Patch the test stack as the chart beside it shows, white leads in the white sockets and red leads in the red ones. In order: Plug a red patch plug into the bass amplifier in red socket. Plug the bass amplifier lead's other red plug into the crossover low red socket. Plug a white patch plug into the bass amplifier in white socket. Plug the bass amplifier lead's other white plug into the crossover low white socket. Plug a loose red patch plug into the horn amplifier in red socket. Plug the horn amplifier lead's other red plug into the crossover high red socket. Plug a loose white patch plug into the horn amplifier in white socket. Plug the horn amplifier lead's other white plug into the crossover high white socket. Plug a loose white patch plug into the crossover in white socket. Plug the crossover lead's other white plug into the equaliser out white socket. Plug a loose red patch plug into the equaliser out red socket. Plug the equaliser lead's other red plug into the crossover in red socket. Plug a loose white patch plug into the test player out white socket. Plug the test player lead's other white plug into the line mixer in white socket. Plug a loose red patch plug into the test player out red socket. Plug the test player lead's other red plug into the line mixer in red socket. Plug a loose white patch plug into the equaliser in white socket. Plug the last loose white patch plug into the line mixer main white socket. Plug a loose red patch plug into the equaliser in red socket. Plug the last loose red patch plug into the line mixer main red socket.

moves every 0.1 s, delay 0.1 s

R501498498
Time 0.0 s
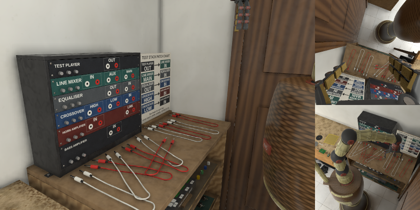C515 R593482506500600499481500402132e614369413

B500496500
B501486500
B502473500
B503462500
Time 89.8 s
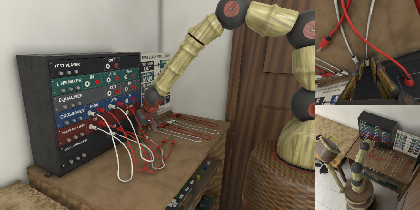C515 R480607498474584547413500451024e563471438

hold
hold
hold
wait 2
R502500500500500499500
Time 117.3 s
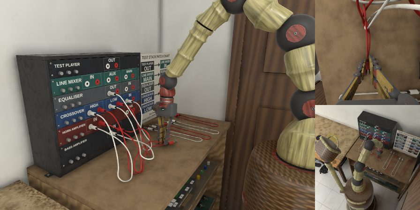C515 R509605483494599490418501557012e570458450

R503459494503483499500
R506449487506472497500
R507444481507464497500
R507443477508462497500
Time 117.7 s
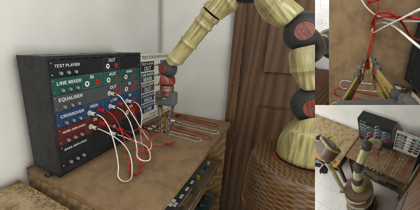C515 R511586479498600496404499526012e579448439

R502444475508461498500
R494444477508461500500
R483447482507461501500
R471450489507461502500
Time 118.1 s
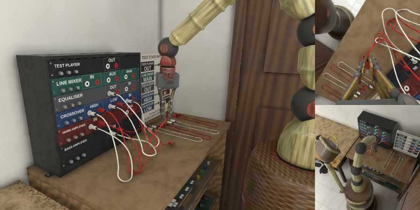C515 R510567471498600506402500480012e588441430

R460457497507461502500
R454463504507462503500
R450470510506463505500
R450475514505466506500
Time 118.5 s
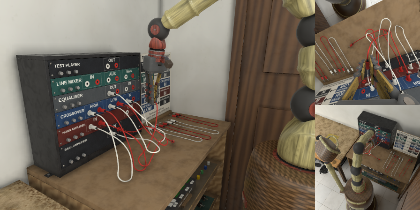C515 R494551470490599513426501433012e590439426

R457483515503477505500
R466489515501489503500
R476495512
R484497509
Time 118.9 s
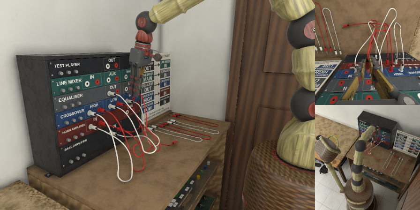C515 R477545476482598512447501415012e582442429

R492497505
hold
hold
hold
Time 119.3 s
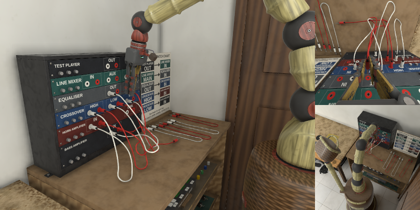C515 R474545478482598512447500415012e578443431

hold
hold
hold
R501499500
hold
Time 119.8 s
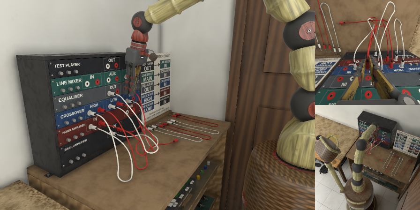C515 R474545478482598512447500415012e578443431

hold
R497497504
R492497506501500500500
R490498507
R492500505
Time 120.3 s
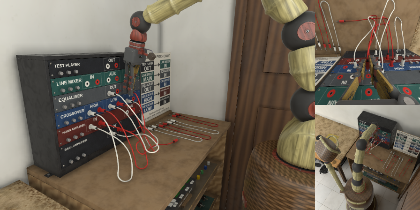C515 R471544479482598512447501415012e577444432

R493498505
R494497505
R495498503
hold
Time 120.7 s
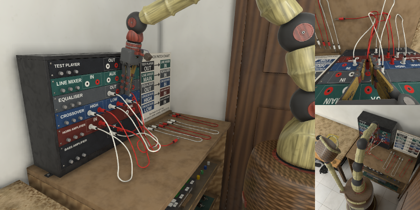C515 R468545481482598512447501415012e573446433

hold
hold
R502497500
hold
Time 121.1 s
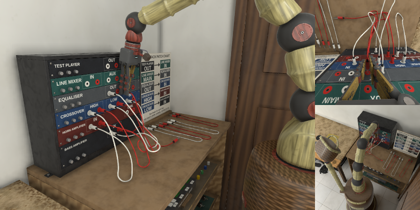C515 R467545482482598512447501415012e573446433

R499497503
R493497506
R488497509
R485497510
R484496512
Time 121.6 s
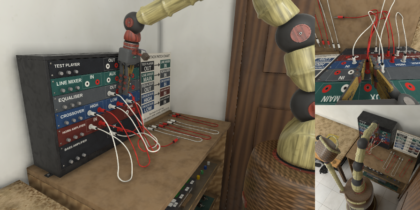C515 R466545483483598512448501415012e570448435

R483495512
R484495511
R486495510
R493495505
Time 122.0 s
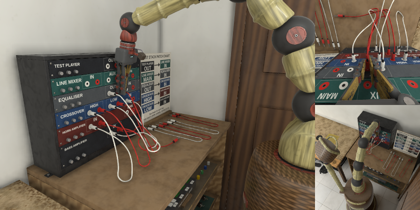C515 R463545485485598511448501415012e565451437

R498496502
R500496502
R500496502
R500496502
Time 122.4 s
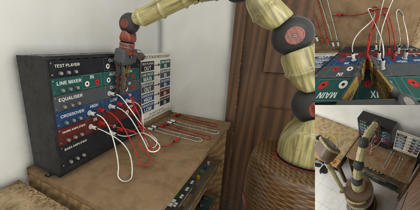C515 R462545485484598511448501415012e566451437

hold
hold
R501497501
R502499500501501502513
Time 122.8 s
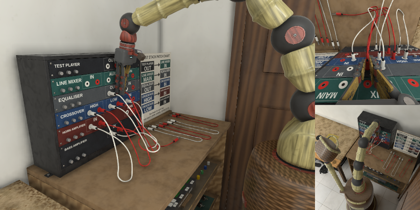C515 R462545485483598511448501415012e567450436

hold
hold
hold
hold
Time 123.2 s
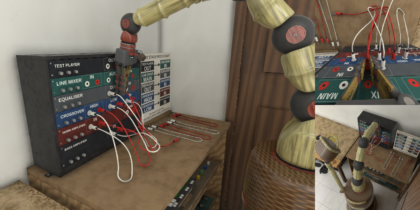C515 R462545485482598512447501415019e568450436

hold
R502497499
R506490496
R513481494500501500500
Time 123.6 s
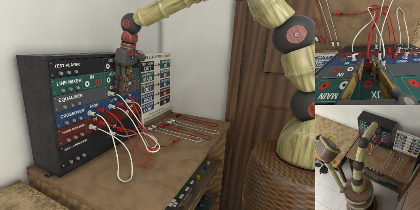C515 R463545485482598512447501415025e568449436

R526475491500506500500
R539476492500514500500
R551488498500524500500
R557503506499531499500
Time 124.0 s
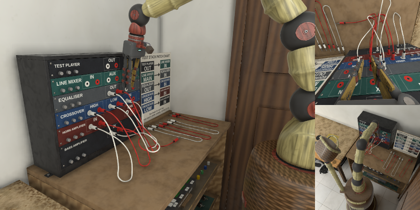C515 R474537482483597515437501423025e577444432

R559517513498535499500
R557524516499536499500
R554530516499536499500
R551535514499536499500
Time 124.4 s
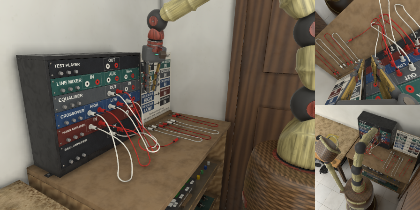C515 R497544487492598520408500460025e589439429

R548540513499537499500
R544544513499536500500
R538548512499536500500
R532551510499536500500
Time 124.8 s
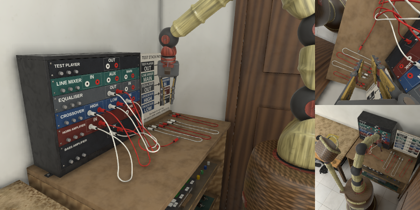C515 R515561493501598520400500509025e591440431

R525554507500535500500
R520554505500532500500
R513546502500522500500
R507535501500512500500
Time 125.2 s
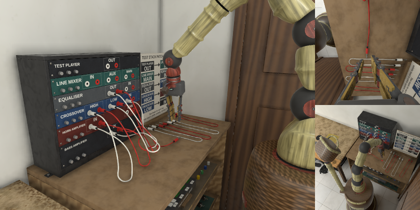C515 R524583496510598516415500553025e584446438

R503523500
R503516499
R501508499
hold
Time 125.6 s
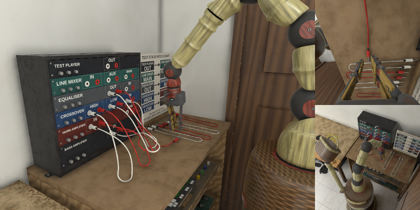C515 R526593496511598515419501558025e579451443

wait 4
R500498499
hold
hold
R501498499
hold
hold
R498507496
R495516494
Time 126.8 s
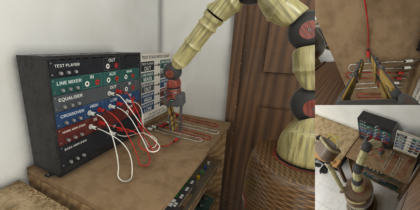C515 R525593496511598515419500558025e579451443

R495524493
R496525495501500500500
R499523497
R500519498
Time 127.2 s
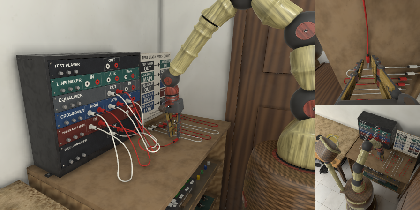C515 R523602494512598515419501558025e573455445

R500512499
R501507499
R500502500
R501501499
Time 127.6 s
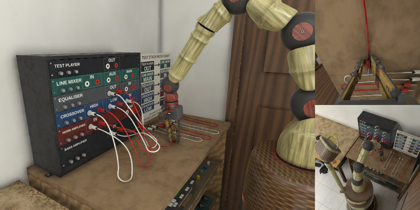C515 R523608494511598516419500558025e570458446

hold
hold
R501501499500500500475
hold
